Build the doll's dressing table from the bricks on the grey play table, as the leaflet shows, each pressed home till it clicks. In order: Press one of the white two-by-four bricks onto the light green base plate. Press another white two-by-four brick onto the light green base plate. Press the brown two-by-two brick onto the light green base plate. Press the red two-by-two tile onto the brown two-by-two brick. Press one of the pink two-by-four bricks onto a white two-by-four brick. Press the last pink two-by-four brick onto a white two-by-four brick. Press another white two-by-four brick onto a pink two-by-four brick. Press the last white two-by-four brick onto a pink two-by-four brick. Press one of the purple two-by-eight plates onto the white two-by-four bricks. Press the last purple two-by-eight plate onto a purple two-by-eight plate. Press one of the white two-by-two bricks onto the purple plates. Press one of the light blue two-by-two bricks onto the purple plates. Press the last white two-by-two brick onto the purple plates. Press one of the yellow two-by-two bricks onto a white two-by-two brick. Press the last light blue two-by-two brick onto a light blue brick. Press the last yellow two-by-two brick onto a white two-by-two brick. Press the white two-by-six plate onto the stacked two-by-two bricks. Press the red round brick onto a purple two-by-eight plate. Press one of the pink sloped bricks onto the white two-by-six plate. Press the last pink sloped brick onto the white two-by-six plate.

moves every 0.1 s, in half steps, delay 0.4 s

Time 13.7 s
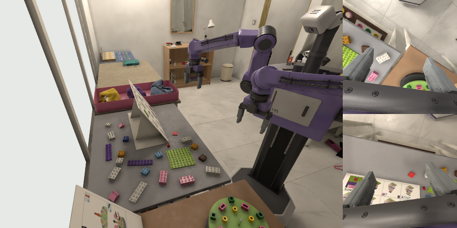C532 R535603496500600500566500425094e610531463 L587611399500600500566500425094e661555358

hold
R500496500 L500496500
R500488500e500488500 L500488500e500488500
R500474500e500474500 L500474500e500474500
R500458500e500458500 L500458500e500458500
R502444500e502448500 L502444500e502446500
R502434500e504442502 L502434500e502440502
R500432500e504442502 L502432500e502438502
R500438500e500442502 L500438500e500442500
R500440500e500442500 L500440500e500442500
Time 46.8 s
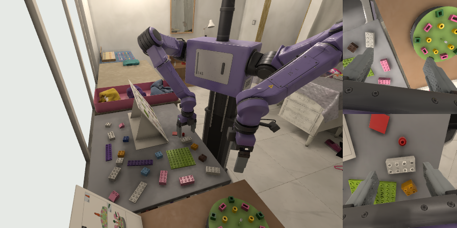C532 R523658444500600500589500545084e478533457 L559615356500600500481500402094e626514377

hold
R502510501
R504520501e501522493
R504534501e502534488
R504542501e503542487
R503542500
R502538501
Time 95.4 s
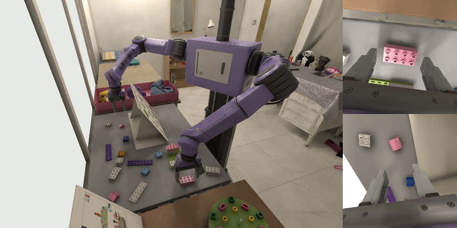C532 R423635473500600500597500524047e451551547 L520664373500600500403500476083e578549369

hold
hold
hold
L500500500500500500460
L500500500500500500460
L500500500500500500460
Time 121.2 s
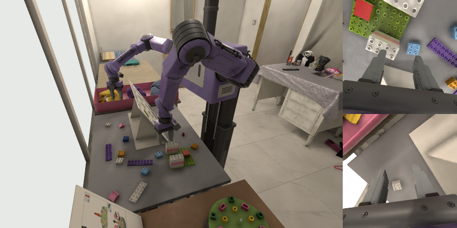C532 R409635512500600500599500489047e461551571 L493647415500600500415500447051e515522375

L412520460500416500500
L423528466499428502500e475540513
L439540473499438502500
L455548478499450502500
L471552486499462502500
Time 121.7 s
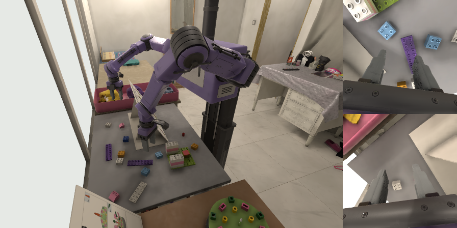C532 R409635512500600500599500489047e461551571 L473648406501600500464500407051e514526374

L486552491500474500500
L494538498
hold
hold
hold
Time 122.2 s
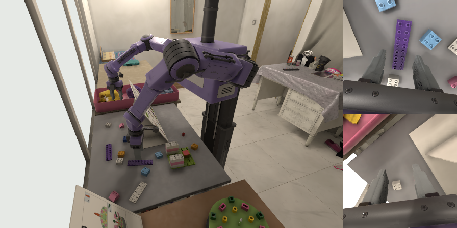C532 R409635512500600500599500489047e461551571 L463656401500600500502500400051e509535377

hold
L501510498
L503522499
L503538499
L503546499
L502546501
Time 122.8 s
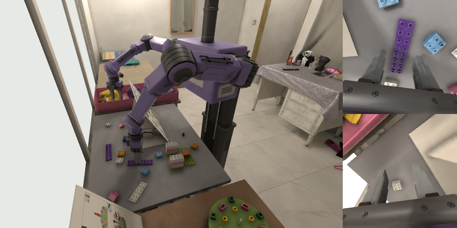C532 R409635512500600500599500489047e461551571 L462660401500600500506500400051e507538378

L500540500499502502500
L500526500
L500514500
hold
hold
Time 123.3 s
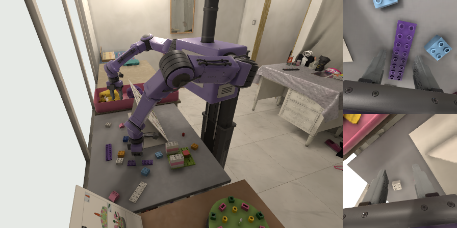C532 R409635512500600500599500489047e461551571 L463667401501600500506500400051e506543379

hold
L500500500500500500460
L500500500500500500460
L500500500500500500469
hold
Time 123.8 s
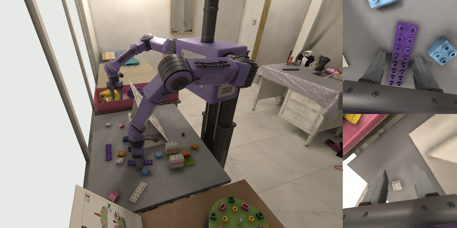C532 R409635512500600500599500489047e461551571 L463670401500600500505500400051e505545380

L500496500
L500476500e508484488
L502452501500504500500
L508426501500520500500
L516414501500538500500
L532414505500552500500
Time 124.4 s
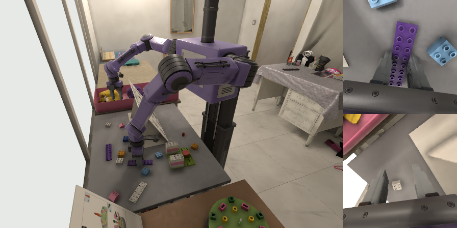C532 R409635512500600500599500489047e461551571 L463670401500600500505500400031e505545380

L548422508501560498500
L566438512501568498500e542442468
L582450515501574498500e544448469
L600466517500584500500e544456470
L614476519500592500500e541464474
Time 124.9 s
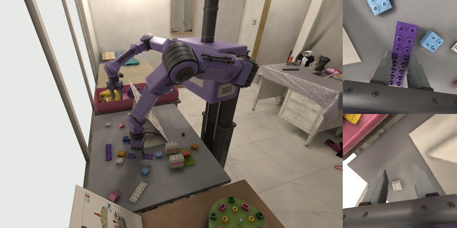C532 R409635512500600500599500489047e461551571 L465657401499600500490500401031e509535376

L628486522498600499500e537468477
L633492524499602497500e532474481
L631498523499596497500e525480487
L621504522501584498500e515488492
L595516517501560498500e502502494
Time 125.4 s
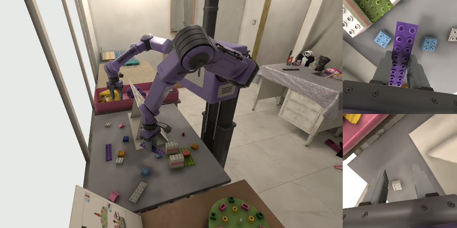C532 R409635512500600500599500489047e461551571 L481647404499600500441500419031e518525370

L568524512501538498500
L538522506
L518514502
L506506500
L502502501
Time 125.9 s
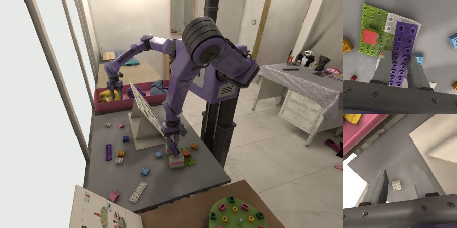C532 R409635512500600500599500489047e461551571 L505647408500600500405500468031e522521368

hold
hold
L498506499
L498512499499500502500
L500516500
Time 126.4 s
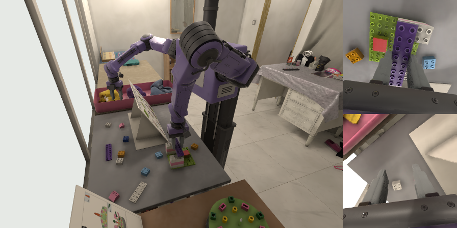C532 R409635512500600500599500489047e461551571 L510650409500600500403500476031e521523367

L500514500
L500512500
L500512500
L500512500
L500514500
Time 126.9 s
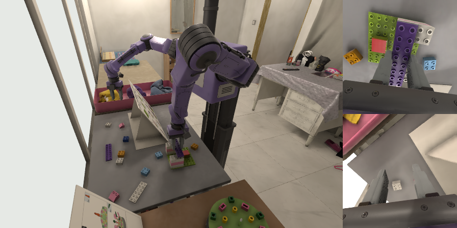C532 R409635512500600500599500489047e461551571 L510652409500600500403500476031e520524367

L500516500500500500500
L500520500
L500522500
L500524500
hold
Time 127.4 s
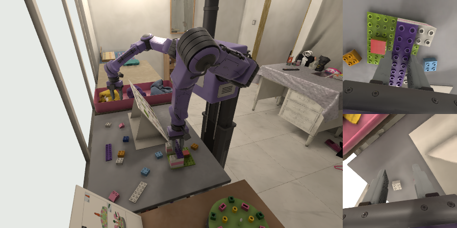C532 R409635512500600500599500489047e461551571 L510653409499600500403499476031e519526367

hold
L500514500
L500508500
L500506500
hold
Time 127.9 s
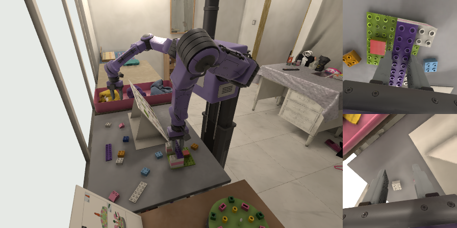C532 R409635512500600500599500489047e461551571 L510654409499600500403499476031e519527367

hold
hold
hold
L500500500
hold
hold
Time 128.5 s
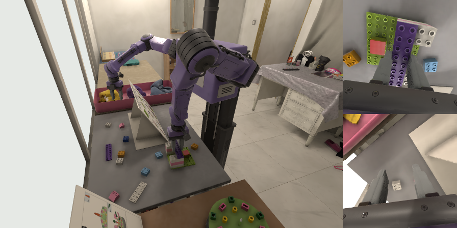C532 R409635512500600500599500489047e461551571 L510654409499600500403499476031e519527367

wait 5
R501488485500510500497 L500500500500500500510
R503476467500524500500 L500498500500500500509
R505470428500546500500 L501484498
R508474395500564500500 L500468494
R511482368500582500500 L490458473
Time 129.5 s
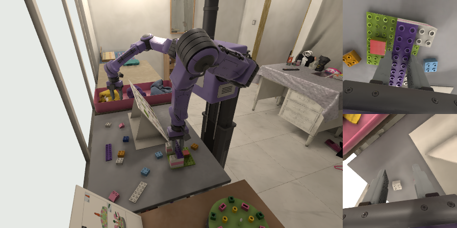C532 R409635512500600500599500489046e461551571 L510654409499600500403499476033e519527367

R511490354500594500500e432450388 L484460446500500500507
R512496352500600500500 L489462408
R513498355500604500500 L500464375e601458445
R514498359497604501500 L514464353e624464434
R513500361497604501500 L526464342e639476431
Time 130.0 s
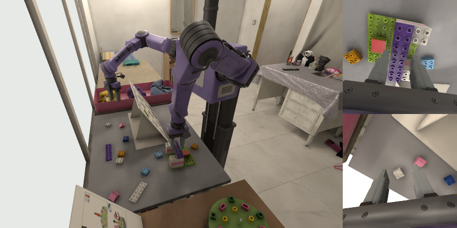C532 R410630496500600501589500454044e454545562 L509649407499600500403499476040e521523368

R514500365497604501500 L533466340e646486437
R511500367497604501500 L534466343e646498448
R511500368497604501500 L530468348501500498500e637510458
R511502368497604501500 L528470355e622516469
R509506366498604499500 L522476379e591518480
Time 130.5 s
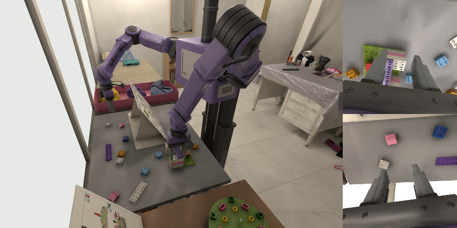C532 R412630468500600501538501407044e443536537 L510642382499600500403499476047e540515358

R511514368498602499500 L517482406e563516488
R509528379498596499500 L511490442
R507544393499588502500 L506494470
R506564413499580502500
R504582432499576502500e521568418
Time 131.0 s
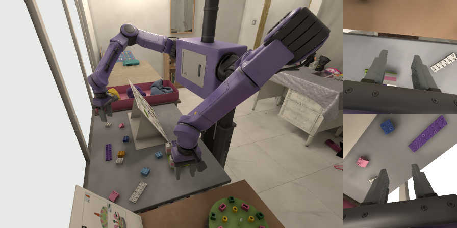C532 R414631442500600501468501405044e442533511 L515636354499600501403499476047e567516349

R503600454497574501500
R501614473497570501500 L500500500
R500610487497558501500
R499594496499542502500
R498560499
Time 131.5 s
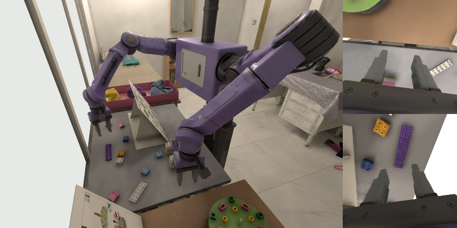C532 R416641423500600501421501438044e446541488 L516635348500600500403500476047e572517348

R497532501
hold
hold
hold
hold
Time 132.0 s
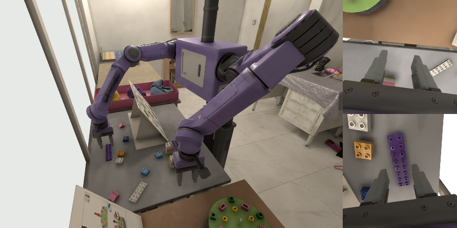C532 R416659420500600501406500467044e449555480 L516635348500600500403500476047e572517348

hold
R500508500
R500518500
R500532500
R500538500
R500540500
R500534500
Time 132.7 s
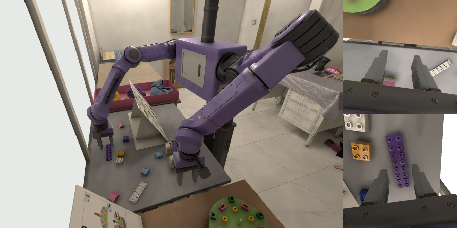C532 R416661420500600500405500468044e450556479 L516635348500600500403500476047e572517348

hold
hold
hold
hold
R499500502500500500460
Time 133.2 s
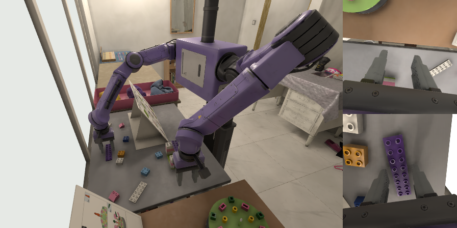C532 R416668420500600501405500468044e451563478 L516635348500600500403500476047e572517348

R500500500500500500460
R500500500500500500473
hold
R500496500
R500476500500498500500
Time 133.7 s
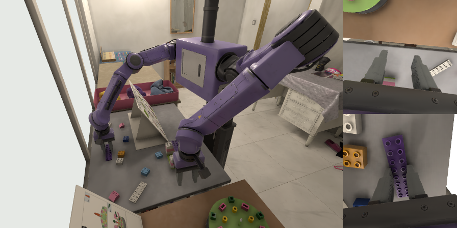C532 R416668420500600500405500468025e451564478 L516635348500600500403500476047e572517348

R502450501500492500500e484458516
R507424498500472500500
R519408494500450500500
R535408489500432500500
R556418483501420498500
R576436475501412498500e502442507
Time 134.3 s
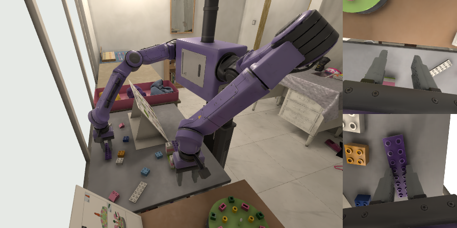C532 R416664420500600500406500465025e451561478 L516635348500600500403500476047e572517348

R592454470503404499500e504462499
R600470466500398500500e506474494
R604484466500396500500e507488492
R604492466500394500500e509498486
R604498468501394498500e510506482
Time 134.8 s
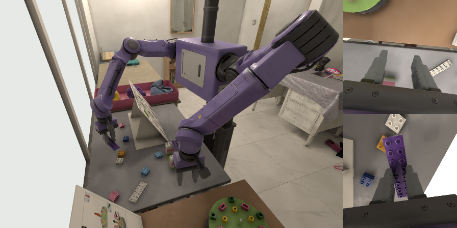C532 R425648417500600500433500425025e449546482 L516635348500600500403500476047e572517348

R601500469501394498500e511510480
R601500471501394498500e511512479
R601500471500394500500e515512475
R602498473500394500500e515514475
R604498478500396500500e514516477
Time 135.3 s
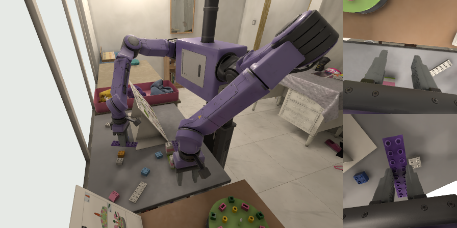C532 R445645410500600500499500400025e450543480 L516635348500600500403500476047e572517348

R607498483500396500500
R609498490500394500500
R611496495501394498500e515512480
R617496504501394498500e515512480
R620496513501396498500e515514480
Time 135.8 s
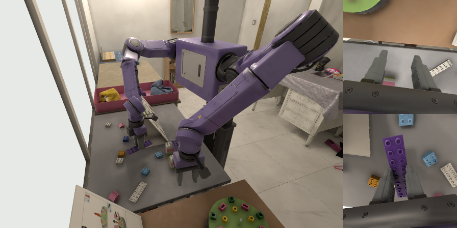C532 R466645405500600500566500425025e453546476 L516635348500600500403500476047e572517348

R618496519500402500500e518510479
R609500520500414500500e521512475
R585512516500436500500
R556524510500460500500
R527524507500480500500
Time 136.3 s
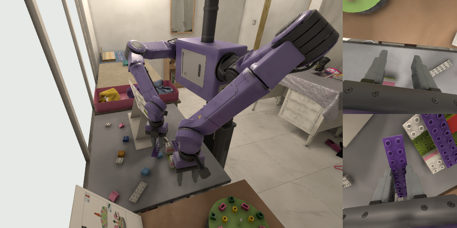C532 R488645405500600500599500487025e456548471 L516635348500600500403500476047e572517348

hold
hold
hold
hold
R500506500
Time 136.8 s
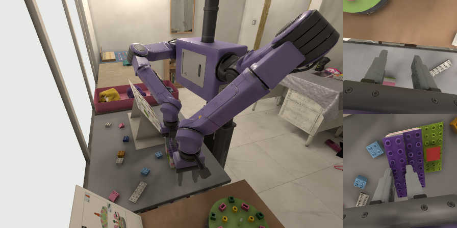C532 R502647407500600500597500523025e460551467 L516635348500600500403500476047e572517348

R498512499498498499500
R498518499
R498518499
R500514500500500500500
hold
R502504501
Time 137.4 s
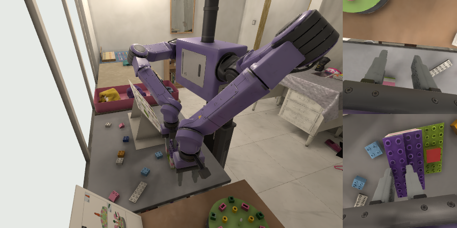C532 R502649407500600500597500524025e460552467 L516635348500600500403500476047e572517348

R502504501
hold
R500504500
R500504500
hold
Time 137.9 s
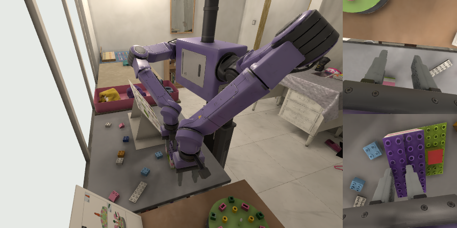C532 R502651407500600500597500524025e460553467 L516635348500600500403500476047e572517348

hold
R500502500500500500510
R500500500500500500507
R500494500
R500488500
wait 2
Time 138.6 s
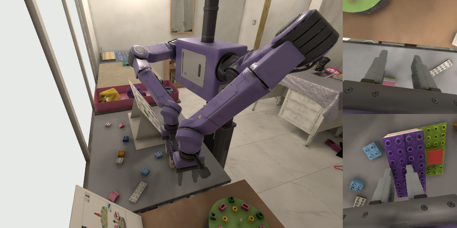C532 R502652408500600500597500524035e460553466 L516635348500600500403500476047e572517348

hold
R500498500500500500482
hold
hold
R499500502
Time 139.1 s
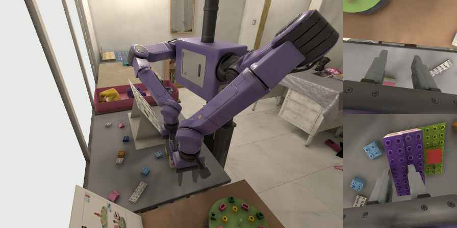C532 R502650407500600500597500524032e460552466 L516635348500600500403500476047e572517348

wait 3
R500504500
R500508500
R502512501e501516498
R500514500
R500516500
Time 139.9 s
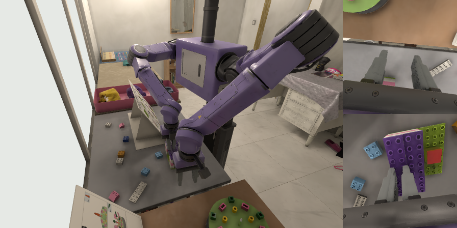C532 R502650408500600500597500525014e460552467 L516635348500600500403500476047e572517348

R500520500
R500524500
R500526500
hold
hold
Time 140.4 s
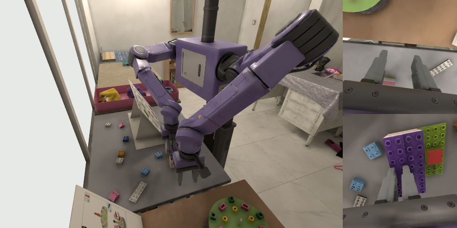C532 R502651408500600500597500524014e460554467 L516635349500600500403500476047e572517348

R500512500
R502504501
R502502501
hold
hold
hold
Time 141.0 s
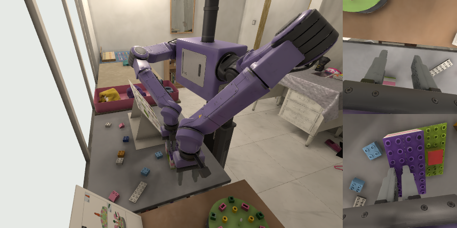C532 R502652408500600500597500524014e460554466 L516635349500600500403500476047e572517348

R500476500
R500444500500502500538e492464510
R498400499e487440519
R499366502500504500500e487422525
R501344503500506500500e490410530
R499332502e495404534
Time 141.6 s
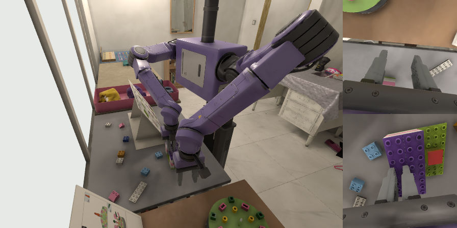C532 R502651408500600500597500525014e460553466 L516635348500600500403500476047e572517348

R494330504502506501500e497406539
R485334512502506501500e497410547
R466350526503508499500e486420565
R441372543503508499500e476434583
R413404564501508498500e462454601
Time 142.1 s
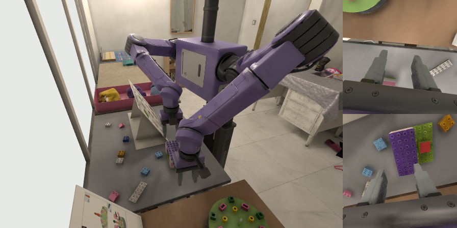C532 R502627408500600499598500521051e458539471 L516635348500600500403500476047e572517348

R389434579500508500500e452474617
R373464590500508500500e448494628
R362484597502508501500e450508635
R358496602502510501500e458518638
R355500603502510501500e467524636
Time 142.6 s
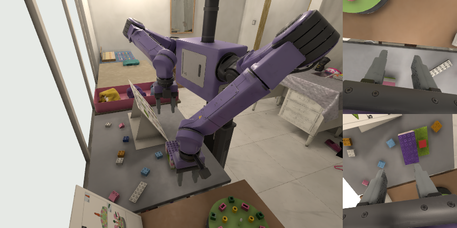C532 R494598413500600500599500517051e455524485 L516635348500600500403500476047e572517348

R357502604502510501500e476530633
R355502605502510501500e487534626
R355502603502510501500e496534619
R355506603502510501500e503536611
R355514603502508501500e507540599
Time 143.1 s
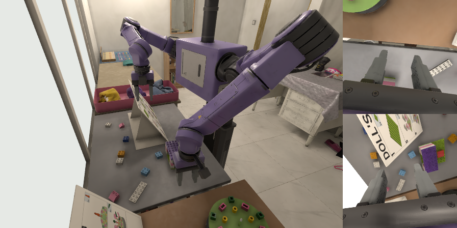C532 R468594431500600499599500511051e445524511 L516635348500600500403500476047e572517348

R358530602502508501500e507546585
R364552598502510501500e506552570
R374578591502510501500
R390608581502510501500
R405628569502508501500
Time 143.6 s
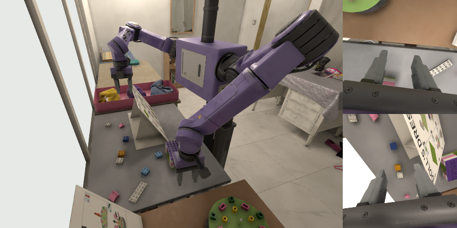C532 R440594451500600499600500504051e444531535 L516635348500600500403500476047e572517348

R418644561502508501500e495566515
R426652555502508501500
R431658553502508501500
R433660549501508503500
R438660547499506502500
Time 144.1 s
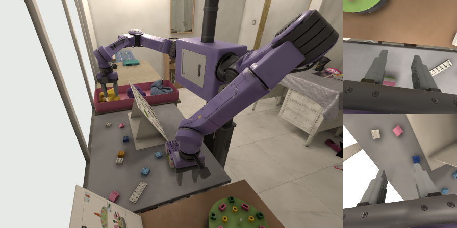C532 R416609467501600499600499498051e445542545 L516635348500600500403500476047e572517348

R444654542499506502500e492566474
R459636533e491562470
R476612521e494554473
R488572511
R496540505
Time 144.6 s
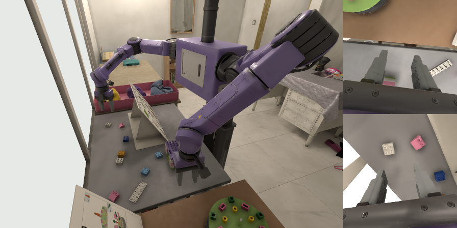C532 R402639477501600500600499493051e443554544 L516635348500600500403500476047e572517348

hold
hold
hold
hold
R499510502
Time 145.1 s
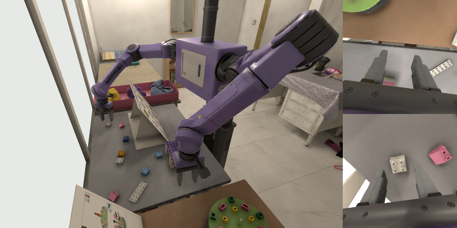C532 R397659481501600500600499491051e441563539 L516635348500600500403500476047e572517348

R497520503
R497534503
R497542503
R499544502
R500538500
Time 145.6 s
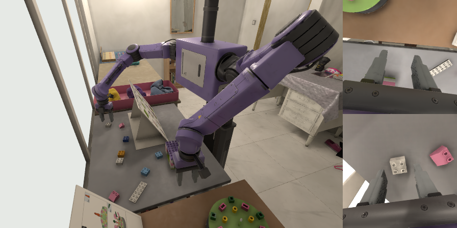C532 R397660481500600500600500491051e442563539 L516635348500600500403500476047e572517348

R500524500
hold
hold
hold
R500500500500500500460
